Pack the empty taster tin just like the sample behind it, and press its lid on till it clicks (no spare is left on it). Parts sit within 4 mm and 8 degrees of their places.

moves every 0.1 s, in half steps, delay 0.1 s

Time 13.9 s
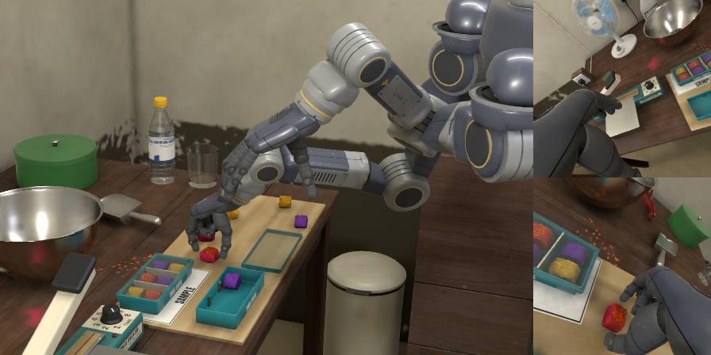C522 R479686623500600500412500547032t515515625i515579626m506543574r490540566l479539560e577652634 L508612528500600500600500493096t515512623i521394624m504394625r487393622l472396602e571601575

R502502498
hold
hold
Rt500506500i500496500
Rt500507500i500489500
Ri500493500
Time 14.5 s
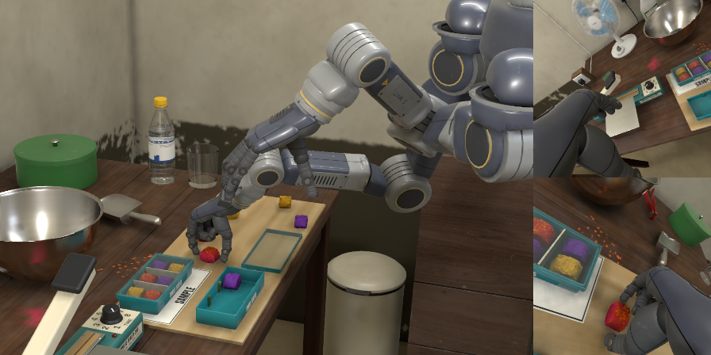C522 R479687623500600500412500547029t515517625i515577626m506543574r490540566l479539560e577652634 L508612528500600500600500493096t515512623i521394624m504394625r487393622l472396602e571601575

Rt500505500i500494500
Rt500500499i500499500
Rt500504499i500494499m500500499l500500499
Rt501508499i501490498m500500497r500501498l500500498
Rt501512498i501487497r500500497l501500497
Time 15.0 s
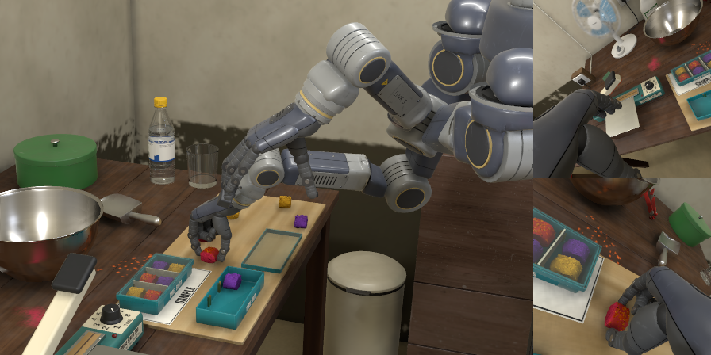C522 R479687623500600500412500547021t515521624i515570626m506543574r490540566l479539560e577652634 L508612528500600500600500493096t515512623i521394624m504394625r487393622l472396602e571601575

Ri501489497m500500497
R502490500t501513497i501488497m500500497r500500497l501501497
R502478500m500500497r500500497
R502468498m500500497l500500498
R503464493500498498500m500500497r500500497l500500498e485488516
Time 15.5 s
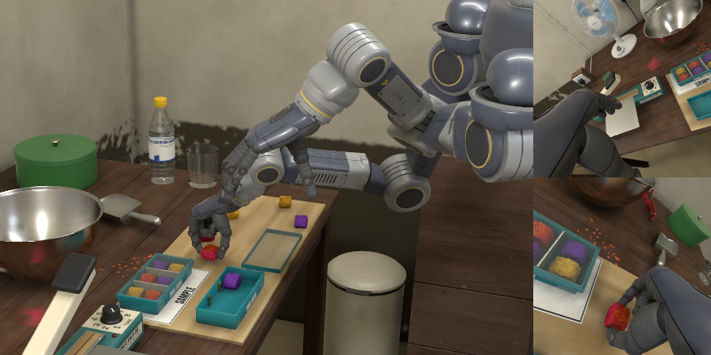C522 R479684623500600500412500547020t515522624i515569625m507544569r490540561l479540555e576651635 L508612528500600500600500493096t515512623i521394624m504394625r487393622l472396602e571601575

R507464478500482500500
R513470458500464500500t500512498m500500497r500501497l500501498
R519478440500450500500
R521482432500440500500
R522486427500436500500m500501498r500501499l500501498e504494516
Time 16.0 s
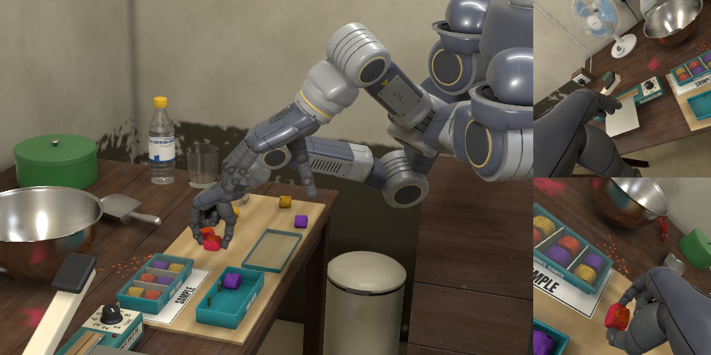C522 R482676613500600500402500519020t515521624i515569625m507544565r490541558l478540553e577650637 L508612528500600500600500493096t515512623i521394624m504394625r487393622l472396602e571601575

R520490428500436500500
R521492430500436500500
R522494427500436500500m500501499r500501499l500501499
R522498427500436500500
R520500428498436500500
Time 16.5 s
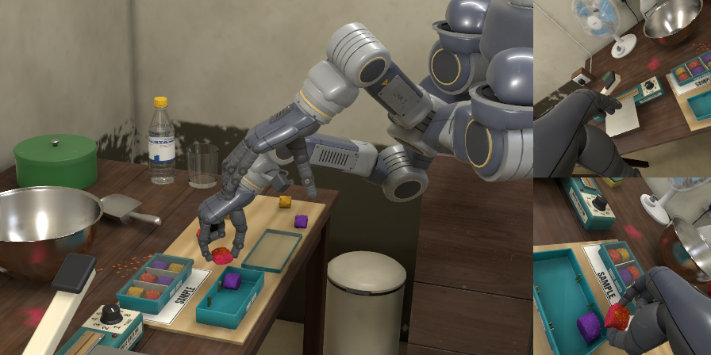C522 R487674593500600501409500458021t515521624i515569625m507545563r490542557l478542551e574647641 L508612528500600500600500493096t515512623i521394624m504394625r487393622l472396602e571601575

R521502430498434500500e459476520
R520504434500436500500
R518504443500436500500
R515506451500438498500
R512508462498450500500
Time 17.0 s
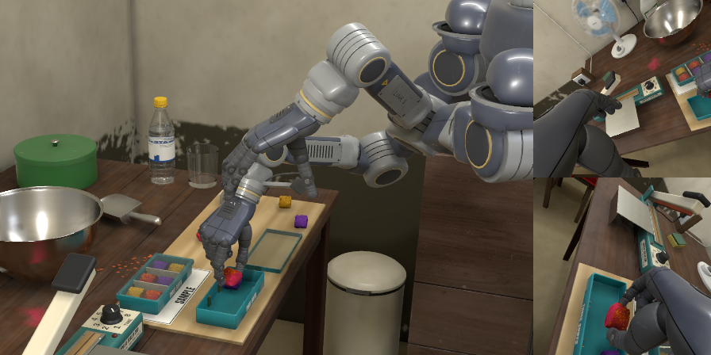C522 R492675576500600501450500413021t515521624i515569625m507545562r490542556l478542551e562640644 L508612528500600500600500493096t515512623i521394624m504394625r487393622l472396602e571601575

R510508471498464500500
R507504484500480500500
hold
hold
hold
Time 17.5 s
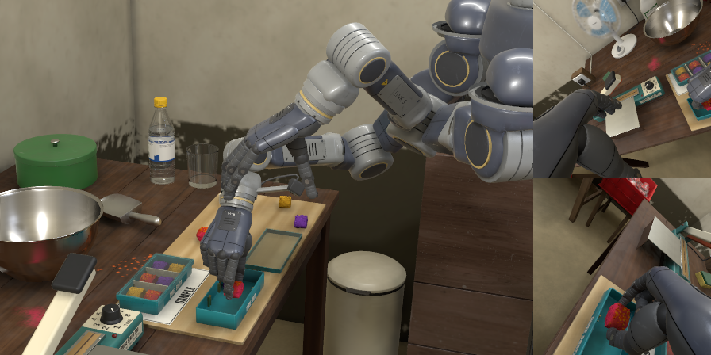C522 R493677571500600500471500404021t515521624i515569625m507545562r490542556l478542551e558639643 L508612528500600500600500493096t515512623i521394624m504394625r487393622l472396602e571601575

hold
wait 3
R504516499500502502500
R504532499
R504534499500502502500
R502530500
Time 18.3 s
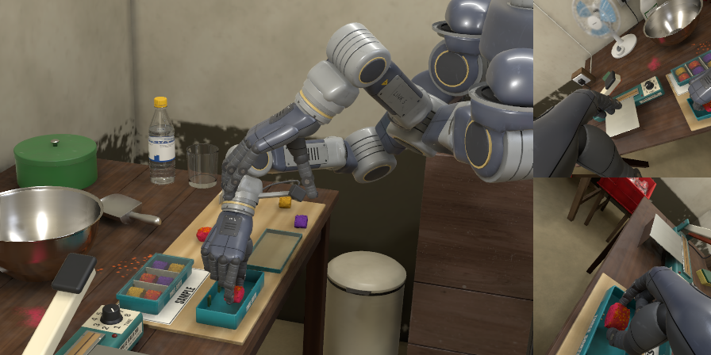C522 R494681571499600500470500405021t515521624i515569625m507545562r490542556l478542551e560641642 L508612528500600500600500493096t515512623i521394624m504394625r487393622l472396602e571601575

R502522498e502500500
R502512498
R502504500
hold
hold
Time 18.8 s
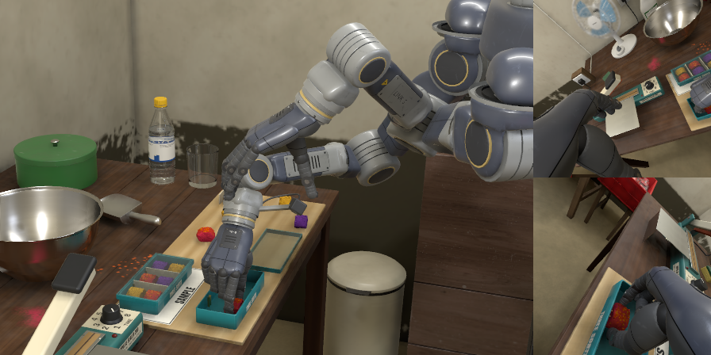C522 R494686571499600500470500405021t515521624i515569625m507545562r490542556l478542551e561641642 L508612528500600500600500493096t515512623i521394624m504394625r487393622l472396602e571601575

Rt500509498i502491498r500501500
R502498498t500503500i501497500
Rt500499500i500501500r500499500
Rt500498500i499502500r500499500
Rt500498500i499503500
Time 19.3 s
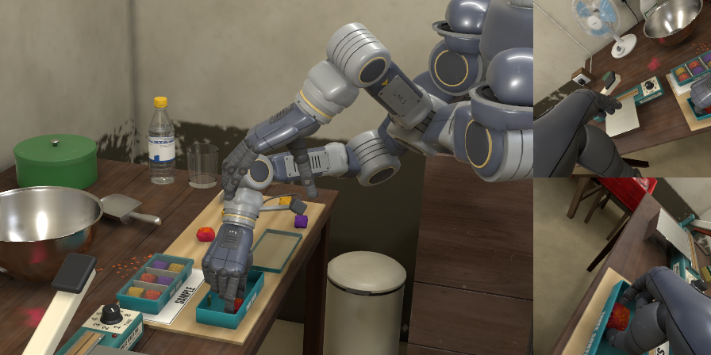C522 R494686571499600500470500405023t514520624i515570625m507545562r490542556l478542551e561641642 L508612528500600500600500493096t515512623i521394624m504394625r487393622l472396602e571601575

R502498500t500498500
Rt500499500i500502500m500500501r500500501l500500501
Rt501500500m500499505r500500503l500498503
R502498498496500501500t501501500i501501500m500498507r500499503l501497504
R502494498477500505500m500498507r500499507l500499504
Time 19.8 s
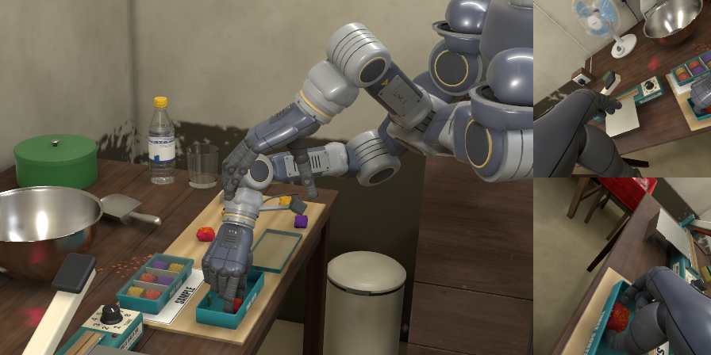C522 R494686571499600499470499405025t515519624i514573625m507544567r490541559l478540553e561642642 L508612528500600500600500493096t515512623i521394624m504394625r487393622l472396602e571601575

R502492498456500512500m500499507l501500503
R499490494446500516500l500500502
R497490488448500516500r500500502l500500502
R497492488466500512500r500500502l500500502
R498494490485500506500
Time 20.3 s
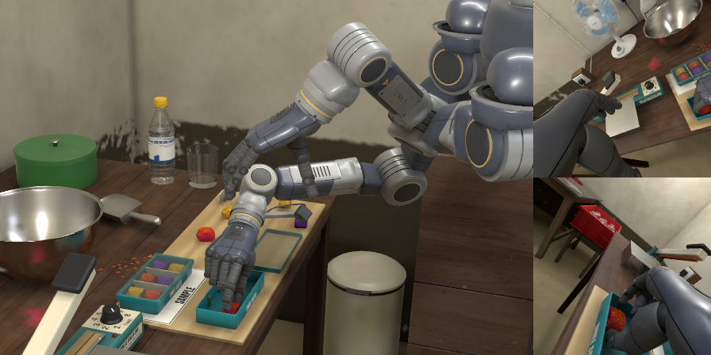C522 R493683568487590459473457414024t515519624i515574626m507543573r491541565l478540557e576650636 L508612528500600500600500493096t515512623i521394624m504394625r487393622l472396602e571601575

R499486496494500501500l501500502
R502474500500500500500m500500501l501499502
R504464501510500498500l500500501
R504462507518502496500l500500501e480482529
R500470543515512493500
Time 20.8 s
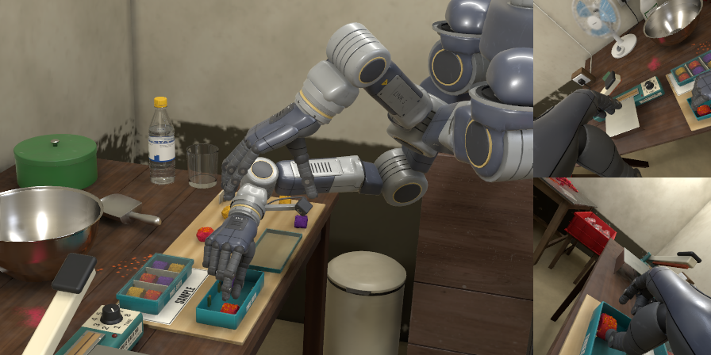C522 R492676569487592463471461413024t515519624i515574626m507543574r491541566l479539559e574648639 L508612528500600500600500493096t515512623i521394624m504394625r487393622l472396602e571601575

R496478583508524492500
R497486605506534490500
R497490613506540490500e548504512
R497494613508542488500
R495496614508542488500
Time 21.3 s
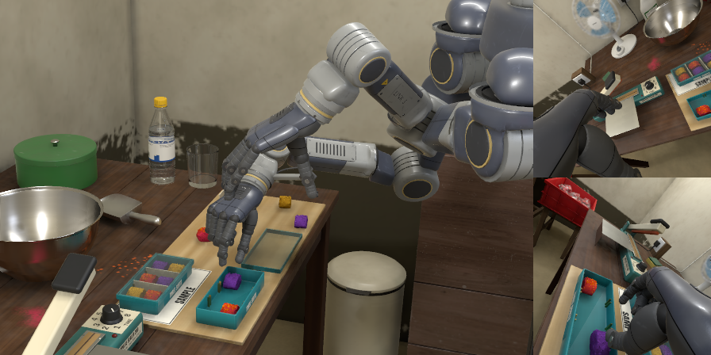C522 R491673597486595473441470425024t515519624i515574626m507543574r491541566l479539560e585649643 L508612528500600500600500492096t515512623i521394624m504394625r487393622l472396602e571601575

R495498614508542488500
R495498614509544488500
R495498614510544490500e514492517
R495500614508542490500e511488522
R494502616508542490500e505486523
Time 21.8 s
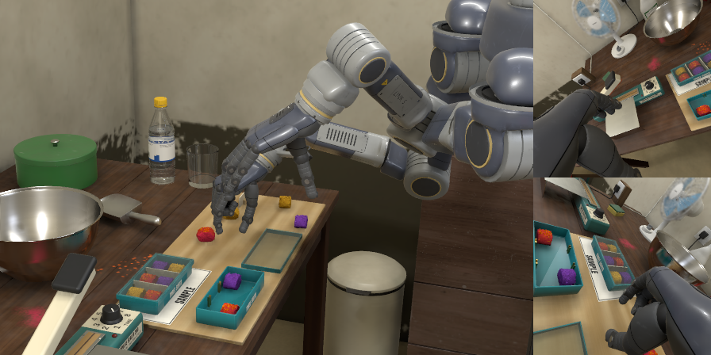C522 R490673630488598485413483453024t515519624i515574626m507543574r491541566l479539560e591648646 L508612528500600500600500493096t515512623i521394624m504394625r487393622l472396602e571601575

R494504616509544488500
R495506614509544488500
R495508612508542490500
R494510608508542490500
R494512598508542490500e485480526
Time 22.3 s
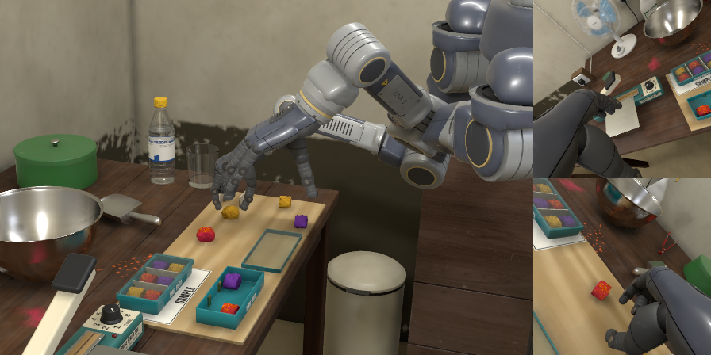C522 R489675662496600496400495492024t515519624i515574626m507543574r491541566l479539560e589644651 L508612528500600500600500493096t515512623i521394624m504394625r487393622l472396602e571601575

R495514577508534492500
R498514554507524494500
R500508527503512497500
hold
hold
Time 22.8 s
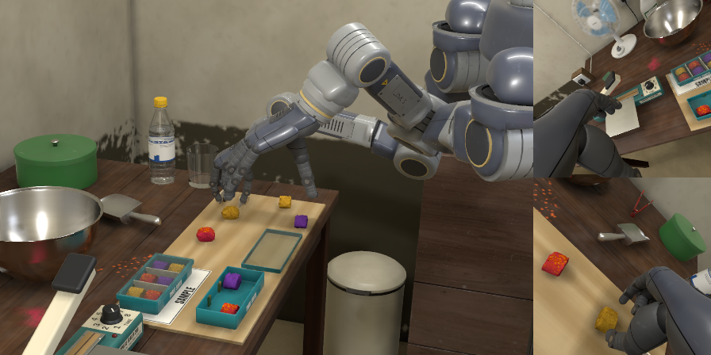C522 R488678675500600500401500511024t515519624i515574626m507543574r491541566l479539560e587642654 L508612528500600500600500493096t515512623i521394624m504394625r487393622l472396602e571601575

hold
hold
hold
R502518498t500495500i500505500
R502536498
R501536496
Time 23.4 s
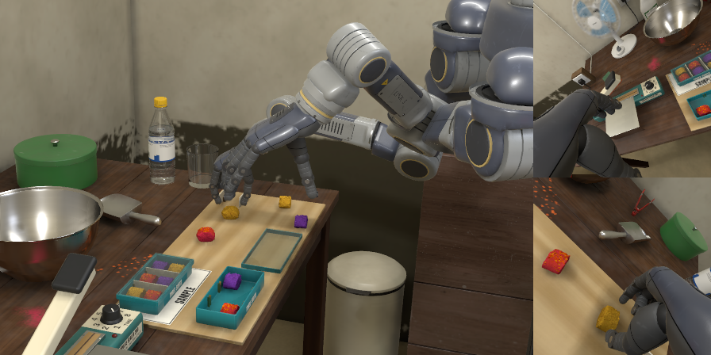C522 R488683675500600500401500511029t515516624i515577626m507543574r491541566l479539560e587643653 L508612528500600500600500493096t515512623i521394624m504394625r487393622l472396602e571601575

R502526498i500502500
R502516498
R503508497
R502502498
hold
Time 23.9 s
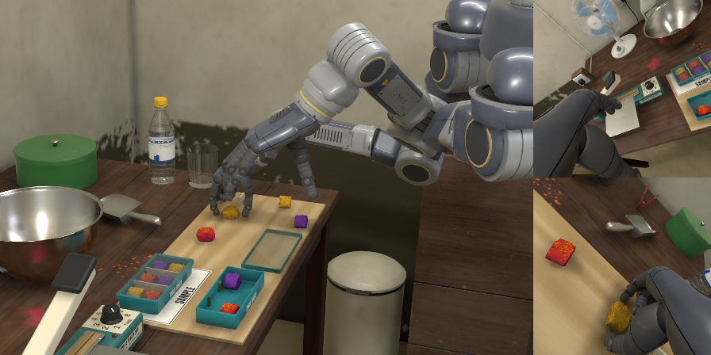C522 R488687675500600500401500511032t515514624i515579626m507543574r491541566l479539560e588644652 L508612528500600500600500493096t515512623i521394624m504394625r487393622l472396602e571601575

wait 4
R502496498
hold
R502496498
hold
hold
Rt500505500i500496500
Rt500507500i500492500
Rt500506500i500495500m500500499l500500499
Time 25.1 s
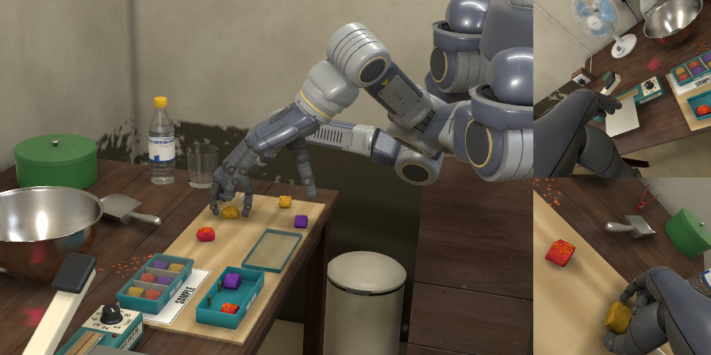C522 R488687675500600500401500511029t515516624i515577626m507543574r491541566l479539560e588644652 L508612528500600500600500493096t515512623i521394624m504394625r487393622l472396602e571601575

Rt500502500m500501500l500499500
Rt500504500i500495500
hold
Rt500504500
Rt500503499i500496499
Rt501507498i501492498m500500498r500500498l501501498
Rt501511497i502488497m500500497r499500497
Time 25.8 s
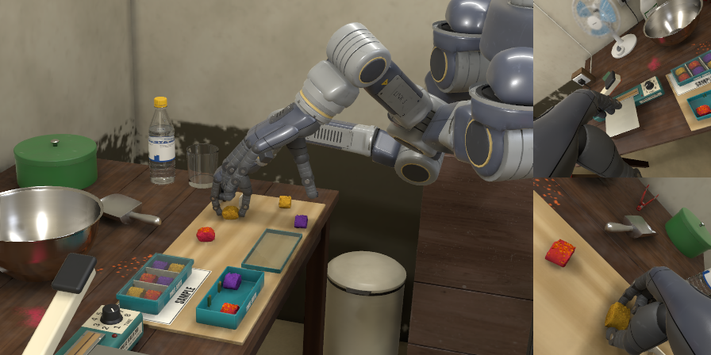C522 R488687675500600500401500511021t515522624i515571626m507544574r491541566l478539560e588644652 L508612528500600500600500493096t515512623i521394624m504394625r487393622l472396602e571601575

R502496498t501512498m500500497l501501497
R502488498m500500497r500500497
R502478498m500500497r500500497l500500498
R504468499m500500497l500500498
R503464493500498500500m500500497r500500497l500500498
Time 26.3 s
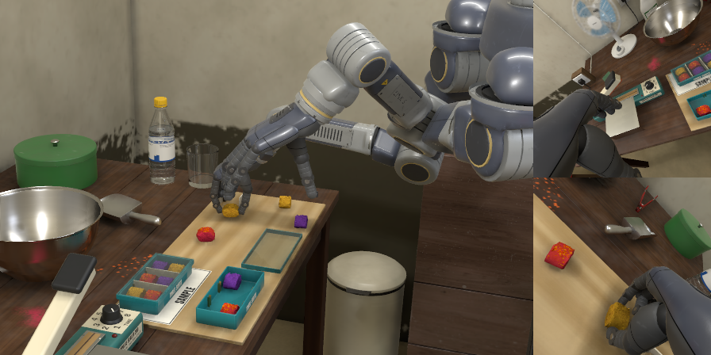C522 R488684675500600500401500511020t515522624i516570625m507544569r490541561l479540556e587643652 L508612528500600500600500493096t515512623i521394624m504394625r487393622l472396602e571601575

R501464459500488500500e500496508
R500468420500476500500m500500497r500501497l500501498e500500502
R501476397500466500500e499504494
R501482387500458500500m500500497r500501498l500501498e492504494
R500488385500456500500e487502495
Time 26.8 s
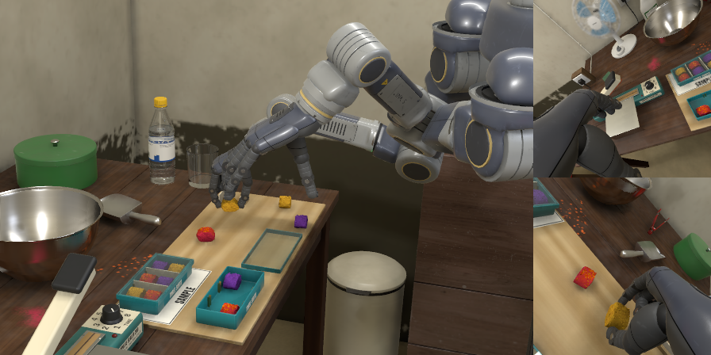C522 R487676657500600500400500490020t515522624i516570625m507544565r490541558l478541553e587644652 L508612528500600500600500493096t515512623i521394624m504394625r487393622l472396602e571601575

R500492385500456500500m500501498r500501498l500501498e483500496
R500494385500456500500e477498497
R500494385498456500500e471496498
R500494385498456500500e463492500
R502496385500456498500
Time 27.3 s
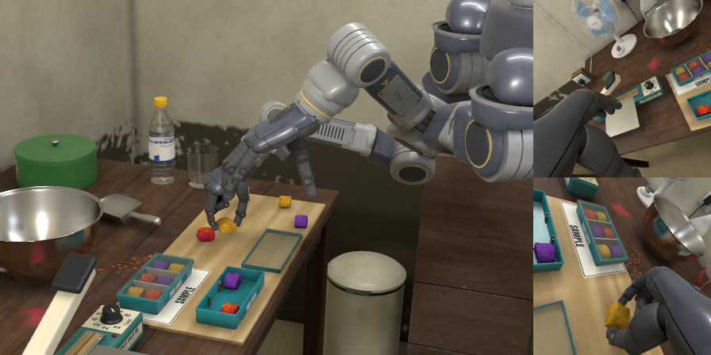C522 R487674626500600500413500450020t515522624i516570625m507545563r490542556l478542551e581643651 L508612528500600500600500493096t515512623i521394624m504394625r487393622l472396602e571601575

R500498385500456500500
R500500385500456500500
R500502385498456500500
R501502387498456500500e437480486
R500504393500456500500
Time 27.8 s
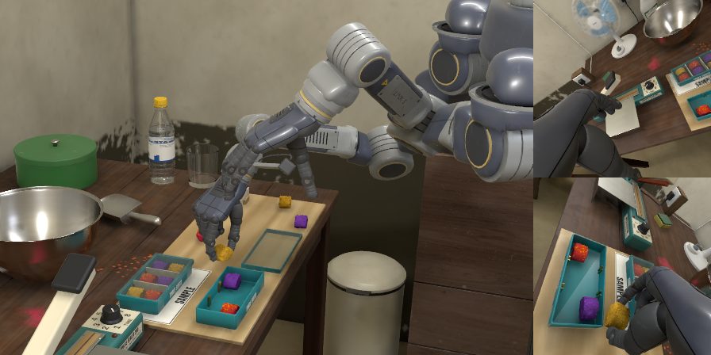C522 R486675595500600500442500419020t515522624i516570625m507545563r490542556l478542551e565639649 L508612528500600500600500493096t515512623i521394624m504394625r487393622l472396602e571601575

R500506403500458502500
R501506422498466502500
R502506444498476500500
R502504471498488500500
R502502491500496500500
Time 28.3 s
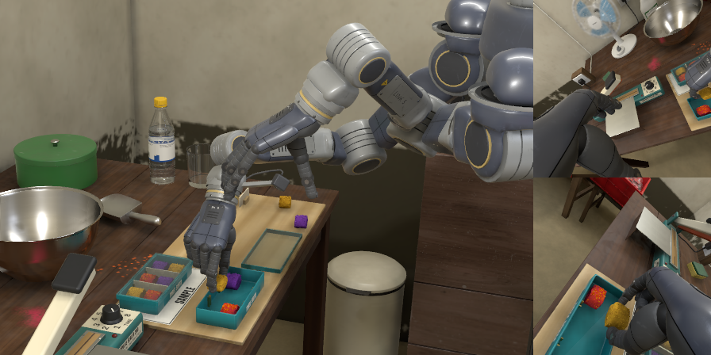C522 R486677574500600500470500405020t515522624i516570625m507545563r490542556l478542551e553636642 L508612528500600500600500493096t515512623i521394624m504394625r487393622l472396602e571601575

hold
R502498500
R502500500
R502514500498504502500
R502530502498506502500
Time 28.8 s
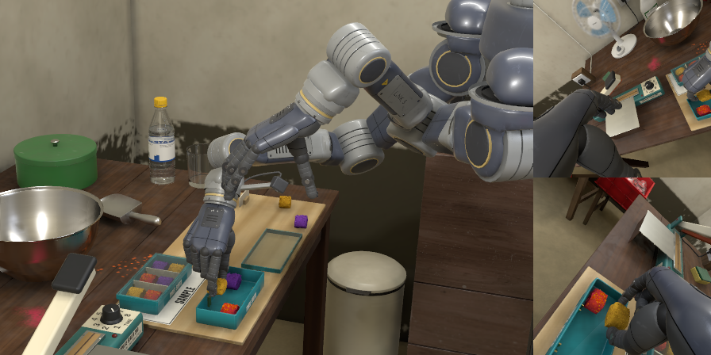C522 R486678573500600500470500405020t515522624i516570625m507545563r490542556l478542551e554637642 L508612528500600500600500493096t515512623i521394624m504394625r487393622l472396602e571601575

R504534501
R502530500500502500500
R502522500
R502512498
R502504498t502512498i500489498r499501500
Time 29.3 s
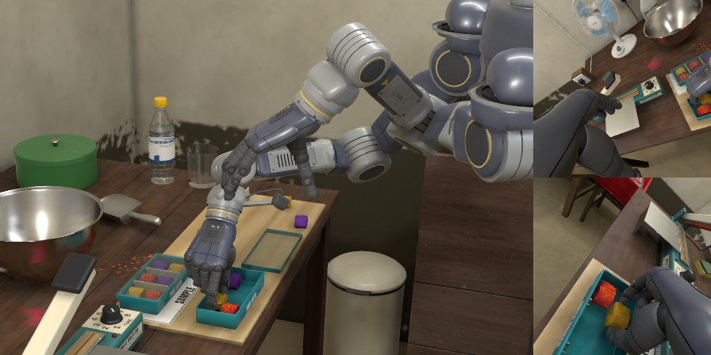C522 R486685574499600499468499405020t515522624i516570625m507545563r490542556l478542551e556639641 L508612528500600500600500493096t515512623i521394624m504394625r487393622l472396602e571601575

Re497496505
hold
R502498500
Rt500508498i501491498
Rt500503500i501497500
Rt500499500i500501500
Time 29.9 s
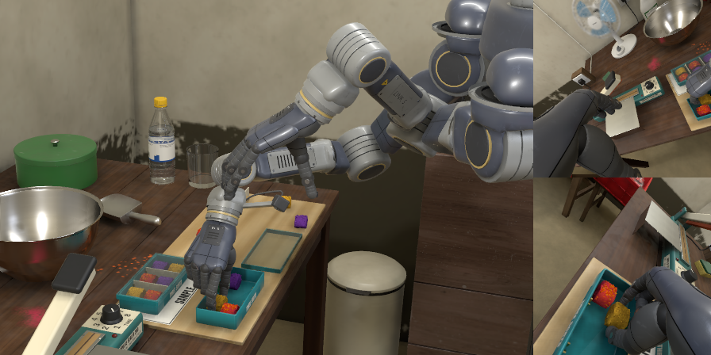C522 R486685574499600499468499405020t516523624i514570626m507545563r489543556l478542551e556639641 L508612528500600500600500493096t515512623i521394624m504394625r487393622l472396602e571601575

Rt500498500i500502500
Rt500497500i500503500
hold
Rt500499500i500502500m500499502r500499501l500499501
Rt499500500m500499505r500500503
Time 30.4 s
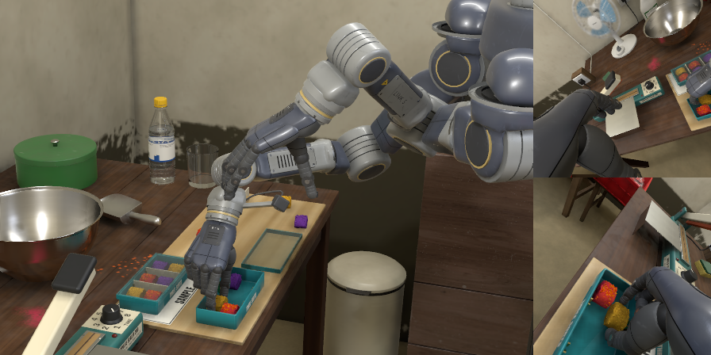C522 R486685574499600499468499405025t516519625i514574626m507545563r489543556l478542551e556639641 L508612528500600500600500493096t515512623i521394624m504394625r487393622l472396602e571601575

R502496498497500503500m500498507r500499504l501498505
R502494498477500507500m500499507r500498507l501499503
R501490496454500513500i501499500m500500506r500499504l501499506
R498490492446500516500r500501503
R497490488450500516500r500500502l501499504
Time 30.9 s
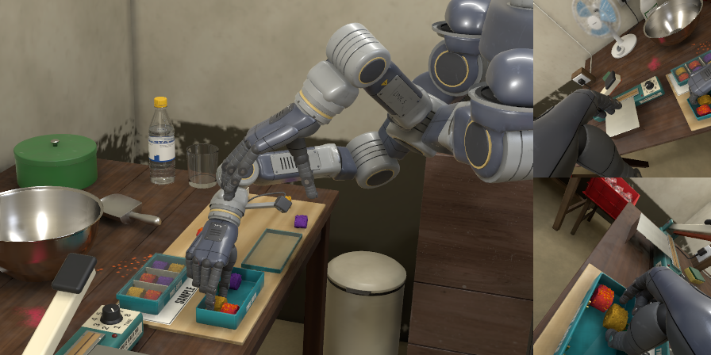C522 R485684572492597476469475408025t515519625i515574626m507543572r490541563l478539557e566646639 L508612528500600500600500493096t515512623i521394624m504394625r487393622l472396602e571601575

R497494488465500510500r500500502l500500502
R498496490483502506500m500500501
R501486496r500499501
R502472502r500499501
R502464502510500498500l501500500e484484520
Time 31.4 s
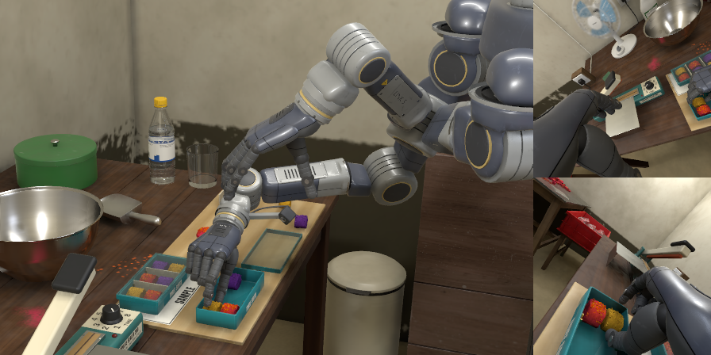C522 R484681570485589456471454416025t515519625i515574626m507543574r490541565l478539559e570648636 L508612528500600500600500493096t515512623i521394624m504394625r487393622l472396602e571601575

R506462507518498496500
R514468544516498496500
R525480582511496495500
R530488606510494498500
R533490616510492498500e529488538
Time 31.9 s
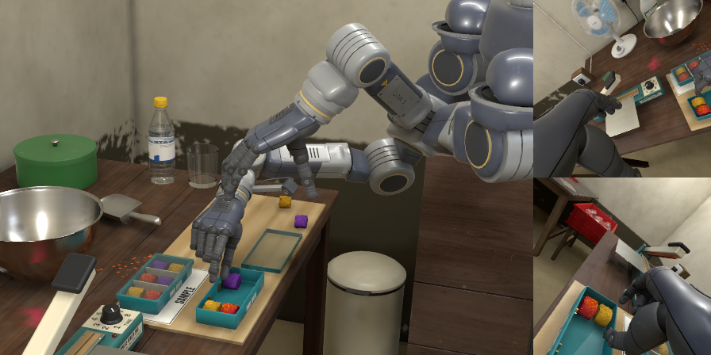C522 R488673583489594467471465411025t515519625i515574626m507543574r490540566l479539559e572645644 L508612528500600500600500493096t515512623i521394624m504394625r487393622l472396602e571601575

R536492619512492497500e526482541
R535496617512492497500e523480540
R533498618512492497500e519480539
R533498618512494497500e517478537
R533498618512494497500e515474538
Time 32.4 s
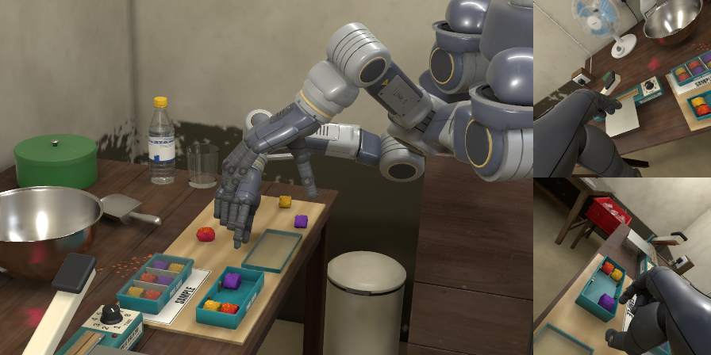C522 R497672616492597476476475406024t515519625i515574626m507543574r490540566l479539559e580641654 L508612528500600500600500493096t515512623i521394624m504394625r487393622l472396602e571601575

R535500617512492497500e510470537
R535500617512492497500e507468537
R533500616512494497500e504466536
R533502616512494497500e500462535
R535504615512492497500e497460533
